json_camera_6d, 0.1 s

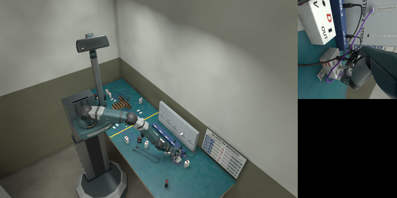R 265 515 1823, 46 89 4, 81 -44 39, 4, tips 17 33 106, 20 59 109, 7 45 62. Base. Camera 1617, 1 -76 -65
{"arm": {"position": [0.265, 0.515, 1.823], "rotation": [-0.364, 0.145, 0.920, 0.808, -0.441, 0.390], "gripper": 0.004, "thumb": [0.017, 0.033, 0.106], "index": [0.020, 0.059, 0.109], "middle": [0.007, 0.045, 0.062]}, "base": [0.000, 0.000, 0.000]}

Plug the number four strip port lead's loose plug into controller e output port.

{"arm": {"position": [0.264, 0.518, 1.826], "rotation": [-0.363, 0.142, 0.921, 0.811, -0.439, 0.387], "gripper": 0.000, "thumb": [0.019, 0.047, 0.099], "index": [0.021, 0.044, 0.100], "middle": [0.007, 0.045, 0.062]}, "base": [0.000, 0.000, 0.000]}
